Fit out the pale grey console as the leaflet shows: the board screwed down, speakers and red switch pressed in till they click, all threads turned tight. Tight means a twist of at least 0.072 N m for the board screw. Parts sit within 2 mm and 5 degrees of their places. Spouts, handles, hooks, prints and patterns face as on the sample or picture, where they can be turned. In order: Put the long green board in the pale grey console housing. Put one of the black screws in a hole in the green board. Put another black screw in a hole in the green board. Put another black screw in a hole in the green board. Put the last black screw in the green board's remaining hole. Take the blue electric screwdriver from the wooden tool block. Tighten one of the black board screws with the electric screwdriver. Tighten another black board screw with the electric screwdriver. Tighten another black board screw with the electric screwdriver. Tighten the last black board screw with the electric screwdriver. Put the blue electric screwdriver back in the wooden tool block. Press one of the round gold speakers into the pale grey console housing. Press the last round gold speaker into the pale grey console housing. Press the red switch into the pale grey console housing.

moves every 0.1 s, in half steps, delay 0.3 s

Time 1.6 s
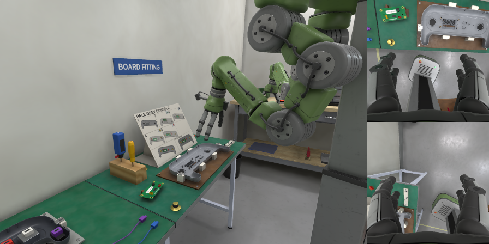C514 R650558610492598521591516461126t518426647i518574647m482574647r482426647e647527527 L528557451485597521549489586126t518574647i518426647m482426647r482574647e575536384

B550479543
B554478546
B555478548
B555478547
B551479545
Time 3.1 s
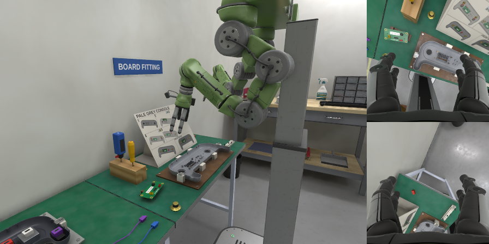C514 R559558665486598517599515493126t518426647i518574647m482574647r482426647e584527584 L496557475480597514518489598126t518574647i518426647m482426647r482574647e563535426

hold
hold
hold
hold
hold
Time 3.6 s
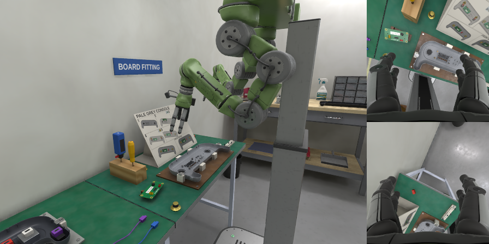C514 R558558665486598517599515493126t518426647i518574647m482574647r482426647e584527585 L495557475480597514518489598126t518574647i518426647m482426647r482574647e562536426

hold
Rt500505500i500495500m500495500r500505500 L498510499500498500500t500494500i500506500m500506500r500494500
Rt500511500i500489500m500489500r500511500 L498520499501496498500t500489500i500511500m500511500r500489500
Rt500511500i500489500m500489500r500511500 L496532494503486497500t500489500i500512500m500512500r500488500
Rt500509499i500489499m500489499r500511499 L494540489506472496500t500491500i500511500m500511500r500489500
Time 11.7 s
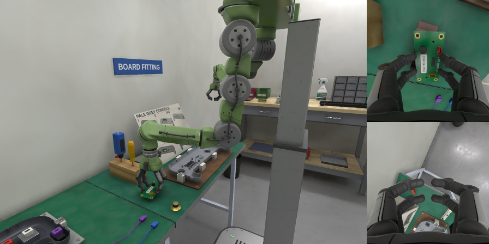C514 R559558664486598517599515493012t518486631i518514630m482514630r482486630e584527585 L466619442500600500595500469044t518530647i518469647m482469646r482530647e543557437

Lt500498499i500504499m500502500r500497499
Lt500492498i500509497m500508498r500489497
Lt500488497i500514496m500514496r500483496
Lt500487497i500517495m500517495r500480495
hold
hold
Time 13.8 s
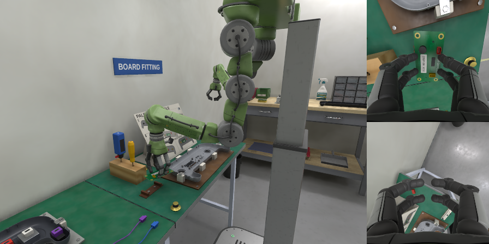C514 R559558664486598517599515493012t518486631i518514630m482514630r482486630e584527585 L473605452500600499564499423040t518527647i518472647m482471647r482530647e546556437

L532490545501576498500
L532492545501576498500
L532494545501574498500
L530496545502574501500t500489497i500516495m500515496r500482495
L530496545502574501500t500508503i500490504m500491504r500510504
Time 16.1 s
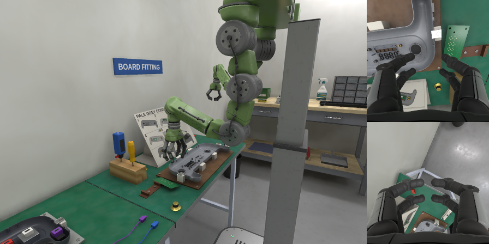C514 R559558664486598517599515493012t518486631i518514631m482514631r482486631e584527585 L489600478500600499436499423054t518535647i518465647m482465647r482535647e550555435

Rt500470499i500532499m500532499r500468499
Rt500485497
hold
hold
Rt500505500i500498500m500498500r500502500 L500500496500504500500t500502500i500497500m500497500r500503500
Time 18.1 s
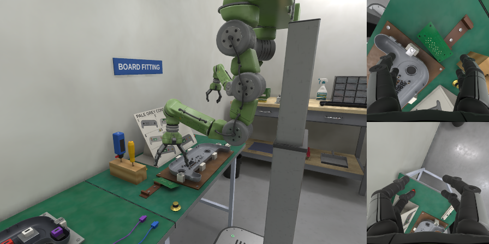C514 R559558664486598517599515493064t518456647i518536647m482536647r482464647e584527585 L485602467495599489401494490126t518574647i518426646m482426646r482574646e553554434

Rt500504500i500501500m500501500r500499500 L488510479490546498500
Ri500507501m500507501r500493501 L488514479488548497500
L488520479488548497500
Rt500499500 L487526481490544498500
L489528486492534499500
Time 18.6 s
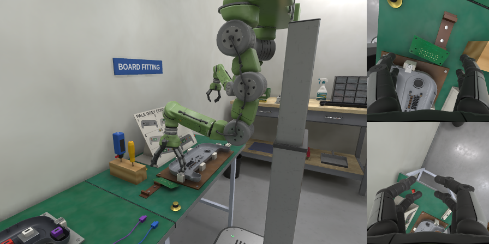C514 R559558664486598517599515493035t518470646i518521644m482521644r482479645e584527585 L482604461491598484405496532126t518574647i518426646m482426646r482574646e554554433

L493528490494522499500
L498522495497512501500
L500516496
L499508497
L499502497500500500500
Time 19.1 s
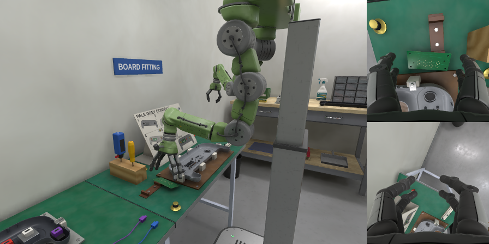C514 R559558664486598517599515493049t518467647i518532647m482532647r482468647e584527585 L479611457487597479422503562126t518574647i518426646m482426646r482574646e554554433

hold
L501500498
hold
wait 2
R500498496
hold
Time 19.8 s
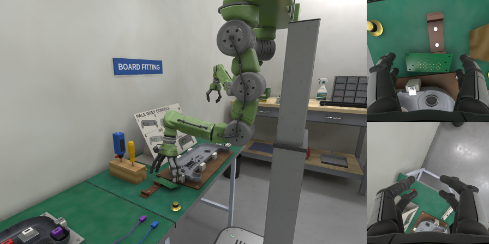C514 R559558664486598517599515493049t518467647i518532647m482532647r482468647e584527585 L478613457486597479423503564126t518574647i518426646m482426646r482574646e555554433

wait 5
L501504498
L501508498
L501512498501500503500
L500516500
L500522500
L501524498
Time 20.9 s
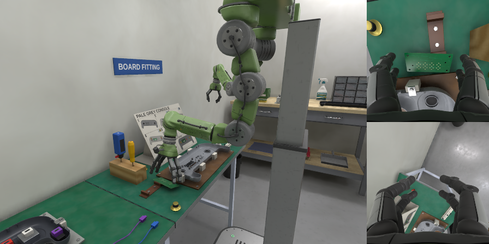C514 R559558664486598517599515493049t518467647i518532647m482532647r482468647e584527584 L479614457486597479423503564126t518574647i518426646m482426646r482574646e555554433

L502522496
L502518496
L499514497
L501510498
L501506498
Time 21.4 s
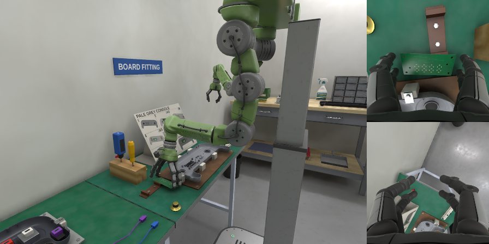C514 R559558664486598517599515493049t518467647i518532647m482532647r482468647e584527584 L478620457485597479423502564126t518574647i518426646m482426646r482574646e555555433

hold
hold
L501500498
hold
hold
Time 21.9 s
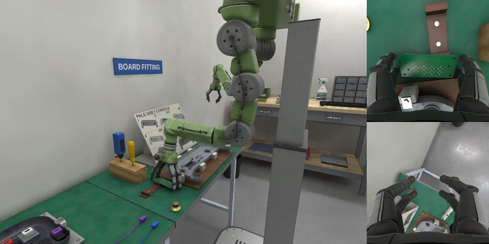C514 R559558664486598517599515493049t518467647i518532647m482532647r482468647e584527584 L478622457485597479423502564126t518574647i518426646m482426646r482574646e555555433

Lt500495500i500505500m500505500r500495500
hold
Lt500496500i500505500m500505500r500495500
Lt500497500i500505500m500505500r500495500
Lt500499500i500501500m500501500r500499500
Lt500496501i500507502m500507502r500492502
Lt500491503i500515504m500515504r500484504
Lt500488503i500521504m500521504r500479504
Li500519504
Lm500519504
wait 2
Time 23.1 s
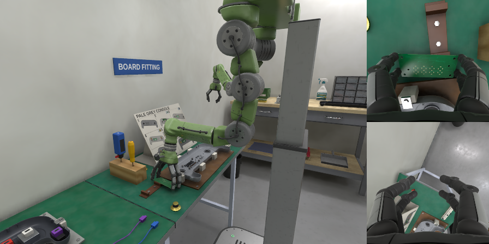C514 R559558664486598517599515493049t518467647i518532647m482532647r482468647e584527584 L478622457485597479423502564119t518568647i518433647m482433647r482568647e555555433

R491494491501498503500 L499496497
R480492486502496505500 L501492498
R461488475504492511500 L501480498499500502500
R443482465504486515500 L502466496495500502500
R425474453503482521500 L502454490485498504500
R412466442504480524500 L502450481473496507500
R404460430506478525500 L495448463461492513500
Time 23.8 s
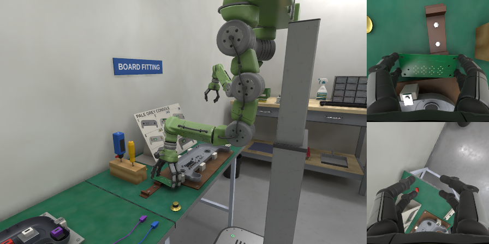C514 R553556661480596518598521498049t518467647i518532647m482532647r482468647e583529583 L478619457484596478423502564119t518568647i518433647m482433647r482568647e555555433

R402456425506476525500 L486448443454486519500
R406454422505476522500 L481452426450482523500
R411452420504476520500 L478452418446484526500
R414450415504476520500 L479450416446484526500
R414450413504476520500 L478446418445486525500
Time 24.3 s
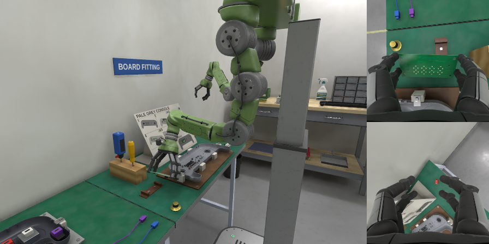C514 R528547645457589516590540518049t518467647i518532647m482532647r482468647e578534576 L477606448477583450418511556119t518568647i518433647m482433647r482568647e553554433

R418450410503478517500 L478440422444488527500
R422450410504478515500 L482436428442490526500
R426450407502480514500 L485430436441490524500
R427450405502480514500 L486426443441492524500
R428450403502480514500 L488424455440494521500
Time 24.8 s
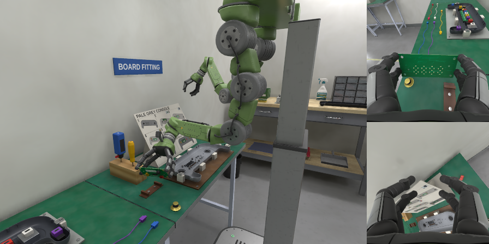C514 R505534622442581510577552537049t518467647i518532647m482532647r482468647e571537569 L471590426470544415409513539119t518568647i518433647m482433647r482568647e551554434

R431452400501480512500 L489422466438496520500
R434450400501482512500 L488420479439498518500
R434452398500482509500 L489420491438500516500
R437452397500482509500 L488422503438502516500
R438452395499482508500 L487426514438502516500
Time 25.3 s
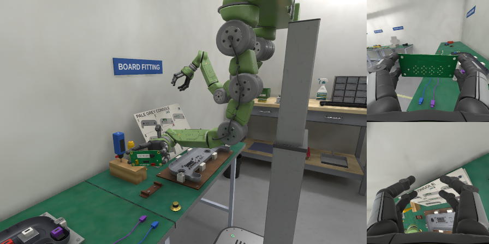C514 R486521597432573501563558551049t518467647i518532647m482532647r482468647e562536563 L467569414473489404404512526119t518568647i518433647m482433647r482568647e549554436

R441452394499484508500 L486430526437502513500
R441454394498484505500 L483434536438504511500m500518503r500479504
R443458393498486505500 L482440545438506511500
R447458390497486503500 L479444550438506511500
R450460387497486503500 L476450557440506512500
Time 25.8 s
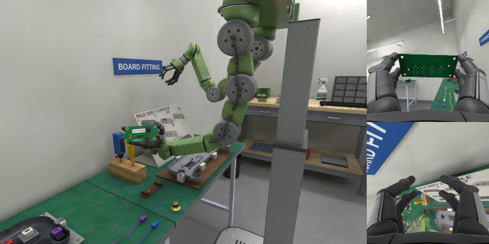C514 R469509569428569490551562559049t518467647i518532647m482532647r482468647e550532555 L464548419476437426403512521119t518568647i518433647m482433647r482568647e544555438

R451462385496486500500 L474454561440508512500
R454466384496484498500 L474460563439510514500
R456468383497484497500 L474462563440510517500
R460472381496486494500 L472464557443512520500
R465476379497486492500 L473462549444512523500
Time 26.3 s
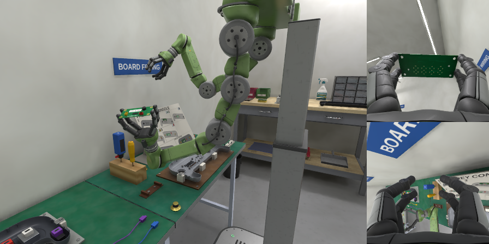C514 R454499540429568479543565563049t518467647i518532647m482532647r482468647e537525543 L457534434481406471403513520119t518568647i518433647m482433647r482568647e536555439

R470482377498484490500 L474458539445514523500
R474488374499482488500 L476456529449516525500
R481494373500480487500 L482458516456514524500
R487500373501480483500 L488462508467512520500
R497510376503478479500 L494472504479508512500
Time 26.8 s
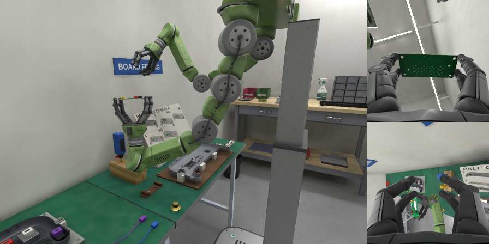C514 R444494507439572468539563568049t518467647i518532647m482532647r482468647e526514527 L450525449499402521404506526119t518568647i518433647m482433647r482568647e521552437

R505516379504476477500 L499480502488504508500
R513524389504476477500 L504488502494502504500
R520528404504478477500
R525530421503480479500 L504496502499500502500
R525528436502482481500
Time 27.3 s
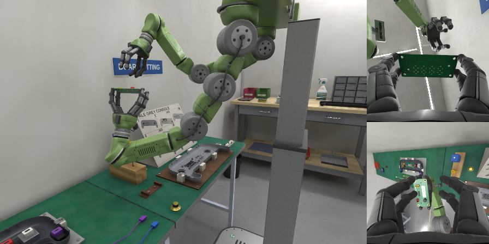C514 R442497474461583460535554577049t518467647i518532647m482532647r482468647e520501510 L447518451514410542405500533119t518568647i518433647m482433647r482568647e511548433

R522522457502486486500
R517514473501490489500
R513506486501494494500
R510504492
R508502497500498500500
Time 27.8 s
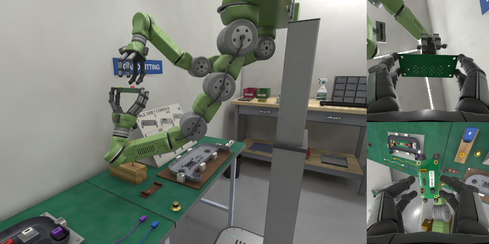C514 R447504456482589458531546584049t518467647i518532647m482532647r482468647e520493500 L447518451515411542406500533119t518568647i518433647m482433647r482568647e510547432

hold
hold
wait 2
R505498502 L505496502
R508498506 L507494503i500518503r500478504
hold
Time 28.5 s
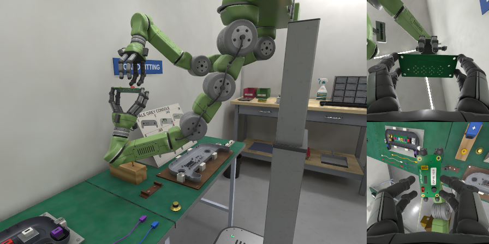C514 R448505454485589458530545584049t518467647i518532647m482532647r482468647e520492498 L447518451515411542406500533119t518568647i518433647m482433647r482568647e510547432

L505496502
hold
hold
hold
hold
hold
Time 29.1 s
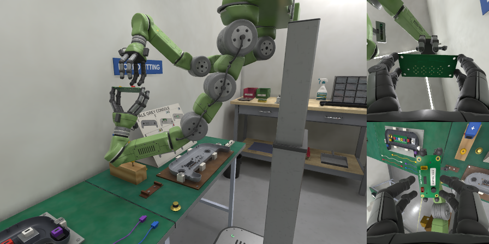C514 R448505455485589458530545584049t518467647i518532647m482532647r482468647e520493499 L447517451515411542406500533119t518568647i518433647m482433647r482567647e511548433

R504502502
R502508501
R501514498
R499518497502498501500
R500520496
R499520493
R500516496502500501500
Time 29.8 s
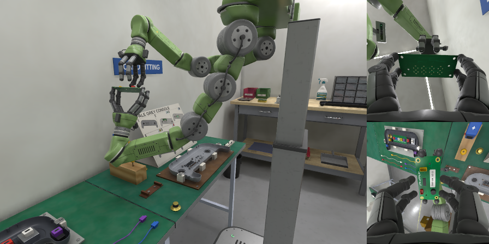C514 R448508454485589458530545584049t518467647i518532647m482532647r482468647e520493499 L447517451515411542406500533119t518568647i518433647m482433647r482567647e511548433

R502510496
R503506499
hold
hold
hold
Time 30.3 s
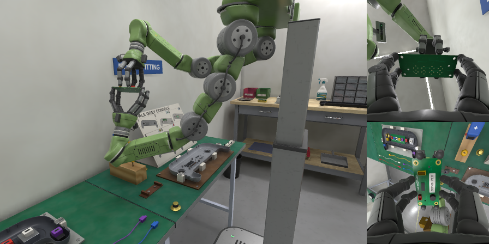C514 R447512453485590459529544585049t518467647i518532647m482532647r482468647e520494498 L447517451515411542406500533119t518568647i518433647m482433647r482567647e511548433

Rt500505500i500495500m500495500r500505500
hold
Rt500505500i500495500m500495500r500505500
Rt500501500i500499500m500498500r500501500
Rt500504499i500494499m500494499r500507499
Rt500508498i500487497m500487497r500514497
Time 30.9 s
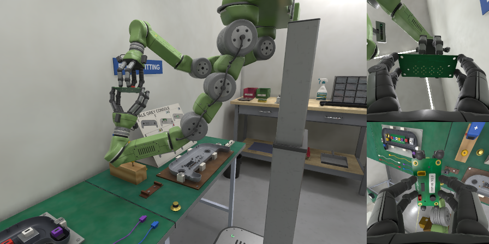C514 R447512453485590459529544585042t518472647i518529647m482529647r482470647e520495498 L447518451515411542406500533119t518568647i518433647m482433647r482567647e511548433

R504500500t500511497i500483495m500483495r500519495
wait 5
Rt500509498i500485496m500485496r500516496
Rt500500499i500496498m500496498r500505498
Rt500490500i500508500m500508500r500493500
Rt500486500i500512500m500512500r500489500
Ri500514500m500514500r500488500
Ri500508500m500508500
Ri500503500m500503500r500498500
hold
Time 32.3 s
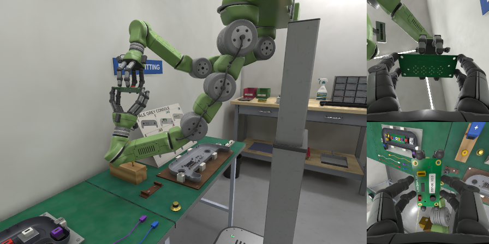C514 R447513453485590459529543585059t518462647i518537647m482537647r482463647e520495498 L447517451515411542406500533119t518568647i518433647m482433647r482567647e511548433

Ri500499500m500499500
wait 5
R504500500
R504502500
R505504498
R505504498
R505504498
hold
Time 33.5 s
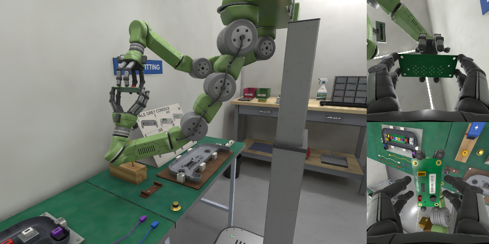C514 R447513452485590459529544585066t518459646i518541646m482541646r482459647e520495498 L447517451515411542406500533119t518568647i518433647m482433647r482567647e511548433

R504500500 Li500517503m500518503r500477504
hold
hold
hold
Rt500505500i500495500m500495500r500505500
hold
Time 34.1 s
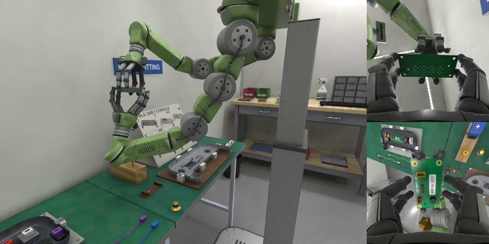C514 R447514452485590459529544585066t518459646i518541646m482541646r482459647e521495497 L447517451515411542406500533119t518568647i518433647m482432647r482567647e511548433

Rt500505500i500495500m500495500r500505500
Rt500505500i500495500m500495500r500505500
Rt500502500i500497500m500497500r500503500
Rt500506499i500491499m500491499r500510499
Rt500511498i500484497m500484497r500516497
Rt500512497i500483496m500483496r500517496
Rt500511498r500517496
hold
Ri500484497m500484497
hold
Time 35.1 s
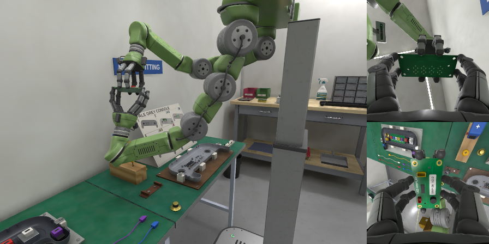C514 R447514452485590459529544585053t518465646i518534646m482534646r482465647e521495497 L447517451515411542406500533121t518569647i518432647m482432647r482568647e511548433

hold
Lt500495501i500509502m500509502r500489503
Lt500501500i500500501m500500501r500500501
Li500499500m500499500r500501500
R504498502502500501500 Lt500501500i500499500m500499500r500501500
Lt500502500i500498500m500498500r500502500
Lt500502500i500497500m500498500r500502500
Lt500503500i500497500m500497500r500503500
Li500498500
Lm500498500r500502500
Lt500501500i500499500
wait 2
R505496502
R507492503
R507484508
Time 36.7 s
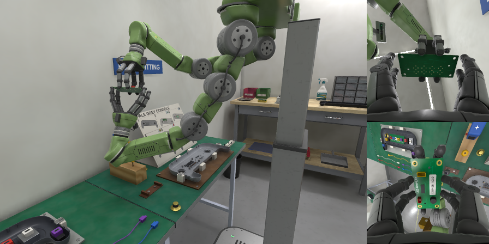C514 R446514452485590460529543586053t518465646i518534646m482534646r482465647e521495497 L447517451515411542406500533126t518574647i518426647m482426647r482574647e511548433

R506476511499502502500
R503466517495506506500
R502458521491512509500 L504498500
R502452534485522513500 L505494494504502500500
R506456545479532517500 L506490487512504499500
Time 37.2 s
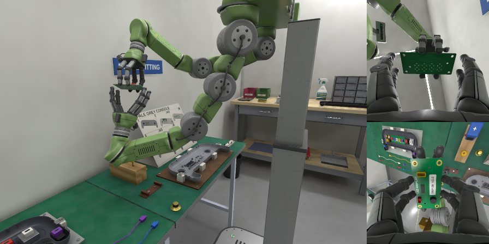C514 R447511453484590459529544585053t518465646i518534646m482534646r482465647e521495498 L447517451515411542406500533126t518574647i518426647m482426647r482574647e511548433

R521482560476542513500 L507486475521508497500
R537514569475550506500 L510484458530512496500
R547550570478550495500 L514484440541516497500
R553576562484546486500 L516486426549518498500
R552594554488542479500 L515494414555520501500
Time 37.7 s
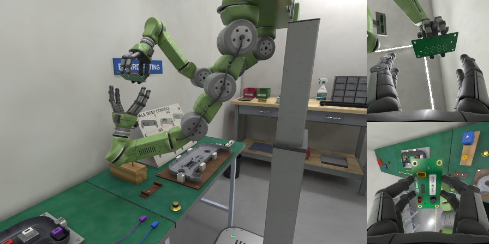C514 R448503464461579453544560566053t518465646i518534646m482534646r482465647e523506504 L448516447515406532407498537126t518574647i518426647m482426647r482574647e511548433

R552602546492538474500 L515502408559520505500
R552606541495534473500 L518512407560518508500
R552606539495534472500 L521520411561516510500
R555604538497532472500 L521528415560514512500
R557602535499532473500 L521532420561512515500
